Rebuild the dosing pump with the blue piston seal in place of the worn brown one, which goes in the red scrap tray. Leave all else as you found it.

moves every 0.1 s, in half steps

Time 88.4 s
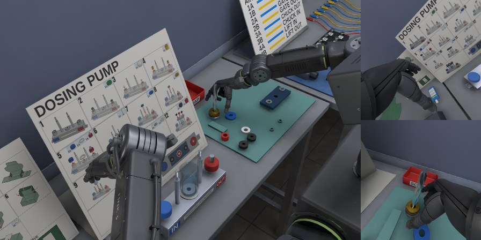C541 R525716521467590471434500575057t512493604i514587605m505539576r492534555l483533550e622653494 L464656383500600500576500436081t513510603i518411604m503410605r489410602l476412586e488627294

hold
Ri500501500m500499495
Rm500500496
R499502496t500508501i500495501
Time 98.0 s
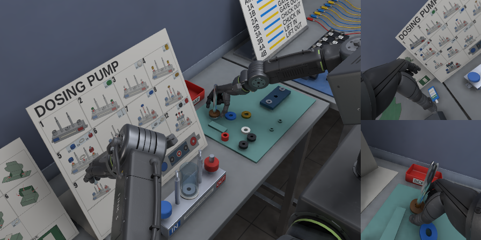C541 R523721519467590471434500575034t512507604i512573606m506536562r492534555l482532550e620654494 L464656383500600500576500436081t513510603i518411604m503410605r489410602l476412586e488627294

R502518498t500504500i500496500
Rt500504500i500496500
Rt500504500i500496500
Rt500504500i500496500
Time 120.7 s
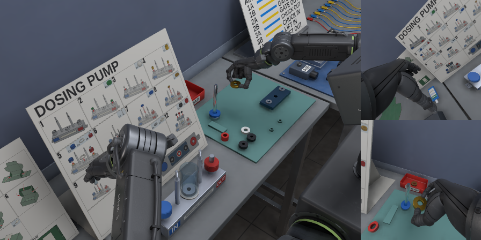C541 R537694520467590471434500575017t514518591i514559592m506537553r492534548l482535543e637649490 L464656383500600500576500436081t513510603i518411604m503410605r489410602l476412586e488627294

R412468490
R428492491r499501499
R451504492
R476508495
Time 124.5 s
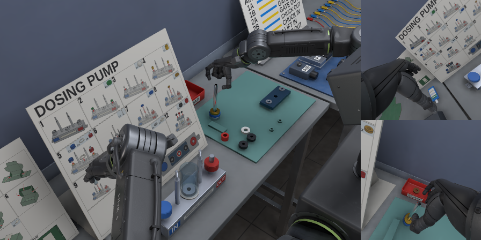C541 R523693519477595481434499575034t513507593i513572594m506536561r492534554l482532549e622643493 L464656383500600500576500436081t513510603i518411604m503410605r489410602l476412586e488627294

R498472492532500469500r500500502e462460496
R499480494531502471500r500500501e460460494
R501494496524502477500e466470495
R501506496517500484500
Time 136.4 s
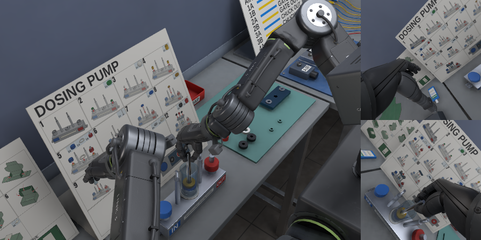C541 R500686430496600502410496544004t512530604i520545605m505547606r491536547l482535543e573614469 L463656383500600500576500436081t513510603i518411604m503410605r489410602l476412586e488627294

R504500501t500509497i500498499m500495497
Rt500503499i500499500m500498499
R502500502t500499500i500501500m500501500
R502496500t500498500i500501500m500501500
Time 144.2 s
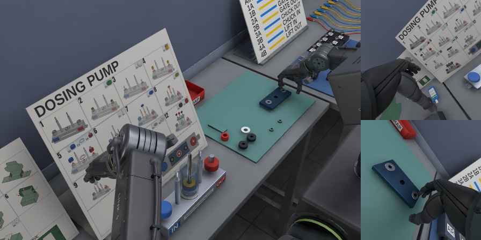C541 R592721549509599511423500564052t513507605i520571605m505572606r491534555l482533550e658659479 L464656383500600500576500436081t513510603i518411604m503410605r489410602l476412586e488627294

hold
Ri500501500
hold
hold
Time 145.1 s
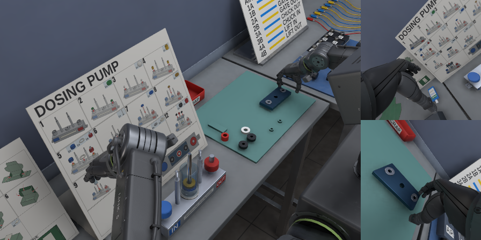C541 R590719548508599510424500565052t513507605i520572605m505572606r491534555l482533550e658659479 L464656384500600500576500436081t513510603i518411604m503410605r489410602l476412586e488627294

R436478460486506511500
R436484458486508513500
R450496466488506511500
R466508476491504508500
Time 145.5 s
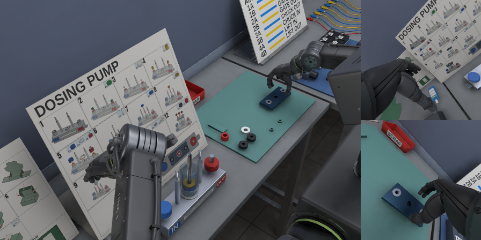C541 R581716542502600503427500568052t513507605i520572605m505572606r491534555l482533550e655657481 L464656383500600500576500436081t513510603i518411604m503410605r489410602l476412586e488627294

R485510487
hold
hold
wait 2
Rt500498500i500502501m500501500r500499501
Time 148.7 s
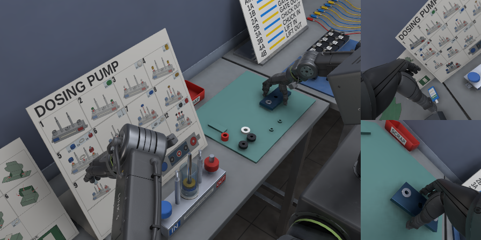C541 R578725540500600500427500568074t513495604i517580607m504584605r489584602l476584588e653657483 L464656383500600500576500436081t513510603i518411604m503410605r489410602l476412586e488627294

R500504498t500506500i500503498m500494500r500496500l501485504
Rr500496500
Rt500505500m500494500r500496500l500493501
Rt500505500m500495500r500496500l500495500
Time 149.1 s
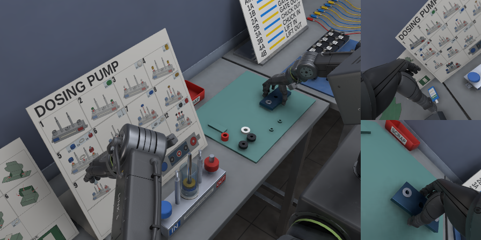C541 R577725540500600500427500568065t513501604i517580607m504578605r489580602l477569592e652657483 L464656383500600500576500436081t513510603i518411604m503410605r489410602l476412586e488627294

Rt500505500m500495500r500496500
Rt500505500i501508498m500495500r500496500l500496500
Rt500505500m500495500r500496500l500496500
Rt499500500m500495500r500496500l500496500
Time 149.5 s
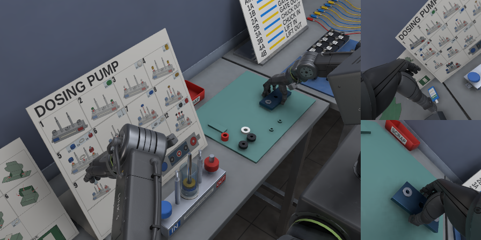C541 R578725540500600500427500568060t513506604i518585606m504572605r490575602l477564592e652657483 L464656383500600500576500436081t513510603i518411604m503410605r489410602l476412586e488627294

Rt500499500m500495500r500495500l500496500
Rt500503500i500499500m499500500r500499500l500506501
Rt500512500i500495502m500499500r500501500l500513500
Rt501520498i499492502m500499499l500513499
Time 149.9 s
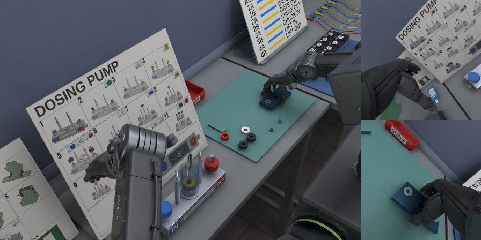C541 R577725540500600500427500568060t513505604i518586605m503570605r490572602l477565593e652657483 L464656383500600500576500436081t513510603i518411604m503410605r489410602l476412586e488627294

Rt501520498i499492502m500495499
Ri500492502m500491499r500499500l500501500
Rt499514498m501486499r500497500l500501500
Ri500496500m501485498r500496500
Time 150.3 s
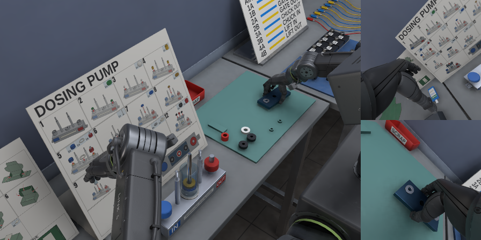C541 R577725540500600500427500568050t514513605i517578607m503573605r489574602l477574592e652657483 L464656383500600500576500436081t513510603i518411604m503410605r489410602l476412586e488627294

hold
Rm501487498r500497500
Rt498516497i500501500r500497500
hold
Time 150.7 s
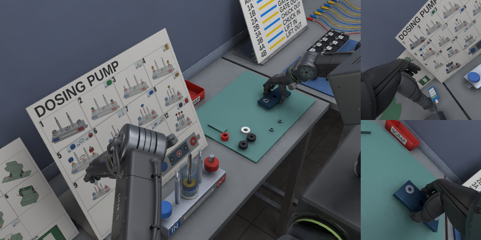C541 R577725540500600500427500568050t514512605i517576607m503573605r489572602l477575592e652657483 L464656383500600500576500436081t513510603i518411604m503410605r489410602l476412586e488627294

Rt498515497i500499500
R502490498
R499480496
R494460489
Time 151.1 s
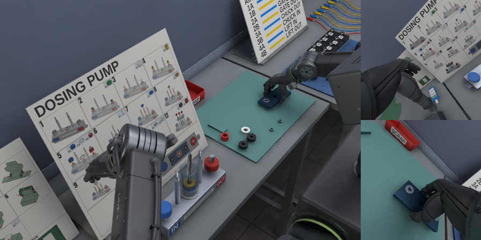C541 R578724540500600499427500568050t514512604i517575607m503572605r489572602l477575592e653657483 L464656384500600500576500436081t513510603i518411604m503410605r489410602l476412586e488627294

R485442479
R472428457
R460424439
R446428419500498500500
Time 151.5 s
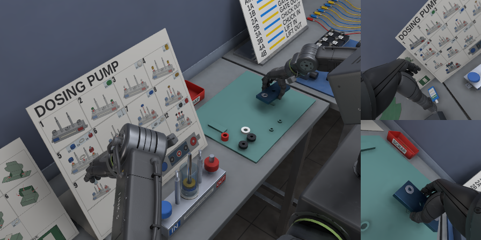C541 R573714534500600500427500568050t514511604i517575607m503572605r489572602l477575592e655657482 L464656384500600500576500436081t513510603i518411604m503410605r489410602l476412586e488627294

R437438407
R432444400
R429446398500498500500
R429446396t497516498r501497500
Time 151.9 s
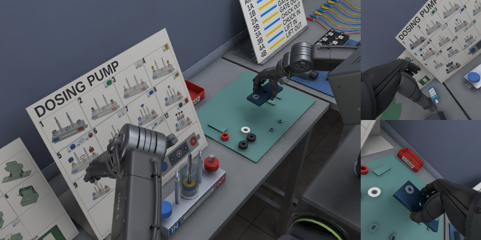C541 R562704519500600500426500568050t514511604i517575607m503572605r489572602l477575592e652655483 L464656383500600500576500436081t513510603i518411604m503410605r489410602l476412586e488627294

R431446396e454472524
R431446396e444464526
R431446398500498500500e432456527
R431448398
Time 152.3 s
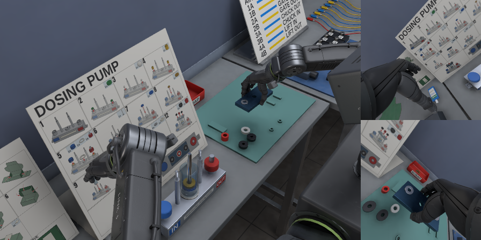C541 R550695501500600500426500567050t512511605i517575607m503572605r490573602l477575592e643650488 L464656383500600500577500436081t513510603i518411604m503410605r489410602l476412586e488627294

R431448398
R431448396498498500500
R431446396e402434511
R431448396498498502500e399412497
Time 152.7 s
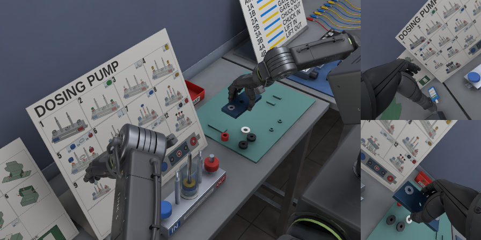C541 R538687484500600500425500566050t512511605i517575607m503572605r490573602l477575592e628641491 L464656383500600500577500436081t513510603i518411604m503410605r489410602l476412586e488627294

R431450396e393392480
R431456396500498500500t500516497r500498500e391390466
R429460396500498500500e388392452
R429468395e386410446
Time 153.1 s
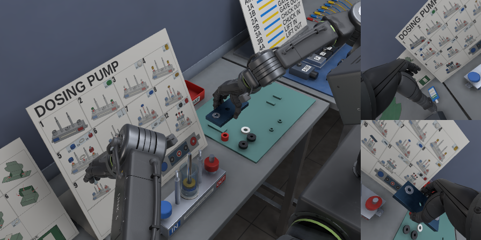C541 R525679467500600500425500566050t513511604i517575607m503573605r490573603l477575592e610623487 L464656383500600500577500436081t513510603i518411604m503410605r489410602l476412586e488627294

R428474393e388420436
R428482391e389432428
R428486393500498502500e390448425
R429492395e395468428
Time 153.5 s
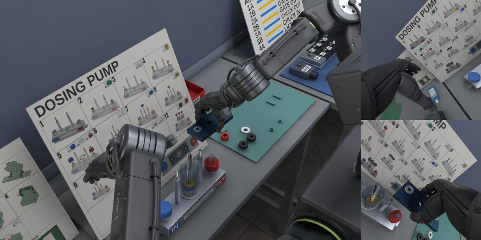C541 R512676449500600500424500566050t513512604i517575607m503573606r490573603l477575592e590610475 L463656383500600500577500436081t513510603i518411604m503410605r489410602l476412586e488627294

R434496400e402482431
R442500412498498500500e420482431
R454502428e439480433
R469502451e459484449
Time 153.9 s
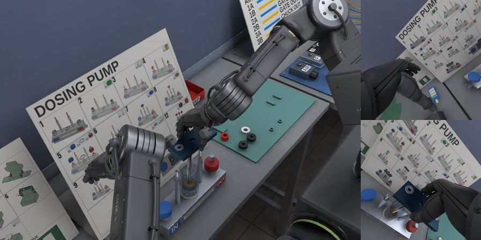C541 R501676433501600500424501565050t513512604i517575607m503573606r490573603l477575592e575606463 L463656383500600500577500436081t513510603i518411604m503410605r489410602l476412586e488627294

R484502471500498502500
R494502489
hold
hold
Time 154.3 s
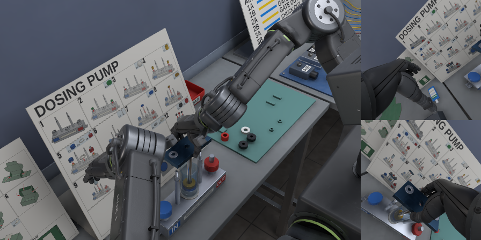C541 R498677430500600500423500564050t513512604i517575607m503573606r490573603l477575592e572605459 L463656383500600500577500436081t513510603i518411604m503410605r489410602l476412586e488626294

R504498499
hold
hold
hold
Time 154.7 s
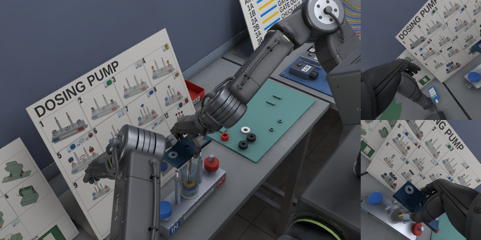C541 R498677429500600500423500564050t513512604i517575607m503573606r490573603l477575592e572605459 L463656383500600500576500436081t513510603i518411604m503410605r489410602l476412586e488626294

hold
R505498503
R507498503
hold
hold
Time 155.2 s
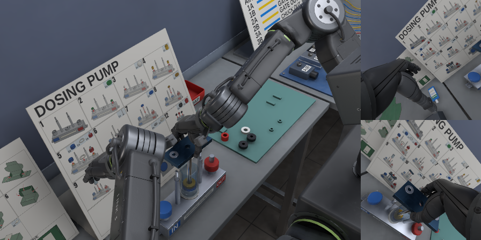C541 R499677430500600500423500564050t513512604i517575607m503573606r490573603l477575592e572605460 L463656383500600500576500436081t513510603i518411604m503410605r489410602l476412586e488626294

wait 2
Lm500503500
Li498500500m500520498r500513501l500504502
Li496500500m501543484r500537494l502524506
Li495500500m502548463r502553471l505549493
Lm501531462r502542456l506551470
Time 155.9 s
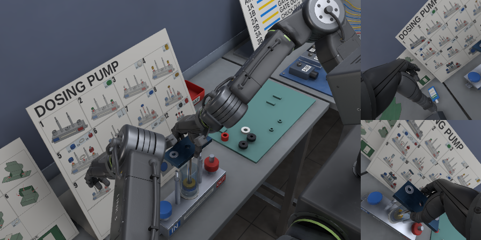C541 R499677430500600500423500564050t513512604i517575607m503573606r490573603l477575592e572605460 L463656383500600500576500436067t513510603i514411604m504451591r489446596l478437591e488626294

Lm501512475r502521463l504531460
hold
Lm500501495l500500489
Lr500500498
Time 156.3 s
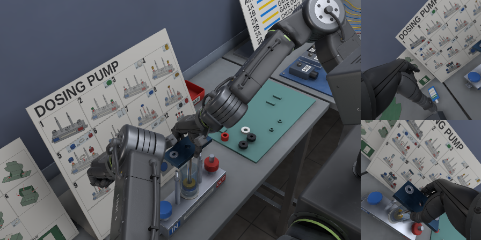C541 R499677430500600500423500564050t513512604i517575607m503573606r490573603l477575592e572605460 L463656383500600500576500436060t513511603i513413604m505463565r491467559l482468552e488626294

L507500503502504502500r500500498l501500498
R504496499500498500500 L509502506502512502500l500499498
L517506513505522503500r500500498l500499498e491526496
R506498499500496500500 L520510518507532505500e487536497
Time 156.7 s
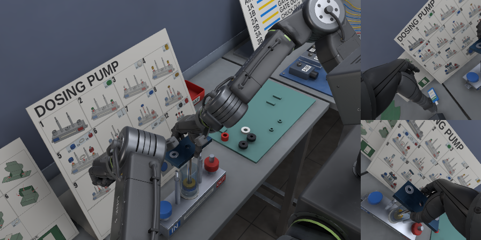C541 R499677430500600500423500564050t513512604i517575607m503573606r490573603l477575592e573606460 L464656384500600501574501433060t513511603i513413604m505463562r491467557l482468551e488628293

R506498499500496500500 L525512523509540504500e484546493
R506498499500496500500 L526512525511544504500r500499499e485548495
R506498499500496500500 L528514525513546503500
R505498497500496500500 L528514525513546503500
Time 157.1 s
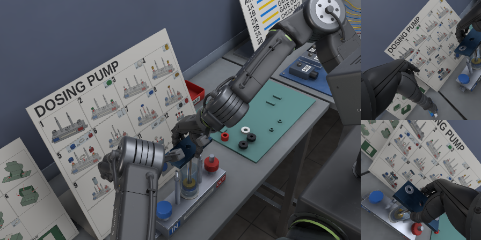C541 R499677429500600500421500562050t513512604i517575607m503573606r490573603l477575592e573606460 L468659388498600507554507416060t513511603i513413604m505463562r491466556l482467550e485636292

R505496497500496500500 L528514527513546501500
L528514527513544501500
R506498499500498500500 L526514527512544499500
Rt499515498i500498500m501487497r499497500 L526514525512546499500
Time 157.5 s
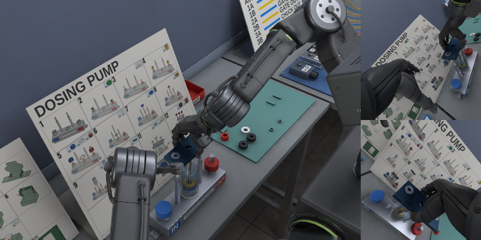C541 R500677429500600500420500561050t513512604i517575607m503573606r490573603l477575592e573606461 L472661393500599514532513406060t513511603i513413604m505463562r491466556l482467550e484639292

L526514525512546498500
L526514525514546497500
L526514527514544497500
L526514527514546497500
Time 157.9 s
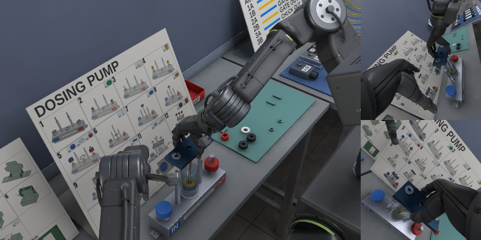C541 R500677429500600500420500560050t513511604i517574607m504572605r489572603l477575592e574606461 L477664398506598521503521402060t513511603i513413604m505463562r491466556l482467550e483641294

L524514528511546496500
L524514528511546496500e480494533
L529518533509540496500e479490537
L535522540509534496500
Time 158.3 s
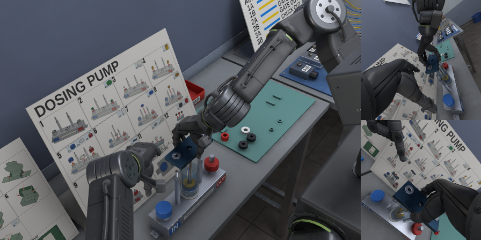C541 R500677429500600500420500560050t513511604i517574607m504572605r489572603l477575592e573606461 L481667403515596524478527406060t513511603i513413604m505463562r491466556l482467550e480640298

L539526541505522497500
L537524539503512497500
L529516529
hold
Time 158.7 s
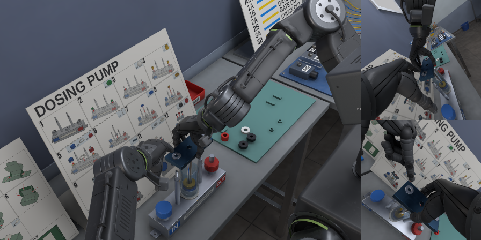C541 R500677429500600500420500560050t513511604i517574607m504572605r489572603l477575592e573606461 L486671409519595525469530410060t513511603i513413604m505463562r491466556l482467550e477639305

L507502505
hold
hold
hold
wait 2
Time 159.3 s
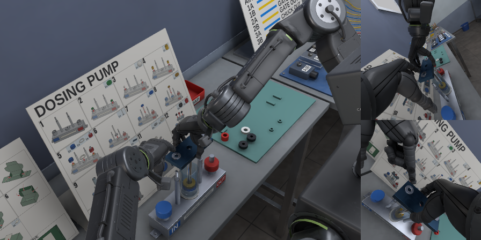C541 R500677429500600500420500560050t513511604i517574607m504572605r489572603l477575592e573606461 L487672410519595525469530410060t513511603i513413604m505463562r491466556l482467550e477639305

L506496501
hold
hold
hold
R504506499 L504510499
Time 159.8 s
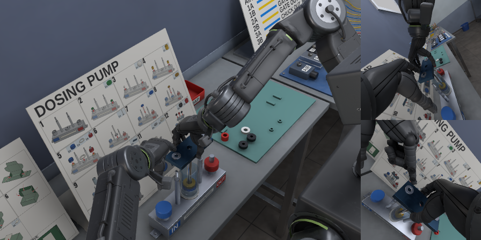C541 R500677429500600500420500560050t513511604i517574607m504572605r489572603l477575592e573606461 L487671410519595525469530410060t513511603i513413604m505463562r491466556l482467550e477639305

R504518499 L504522499
R502528502 L504532499
R500534502 L504534499
R500534502 L504534501
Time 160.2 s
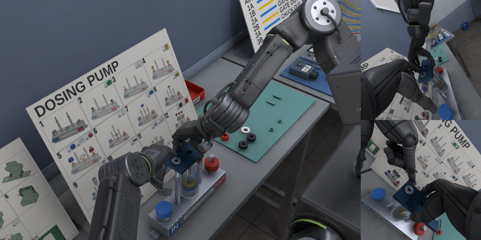C541 R500682429500600500420500560050t513511604i517574607m504572605r489572603l477575592e572607461 L487677410519595525469530410060t513511603i513413604m505463562r491466556l482467550e476640305

R502532502 L504534501
R502526502 L502534500e497504507
R502520502e491508498 L504532499
R502512500e493504497 L504522499
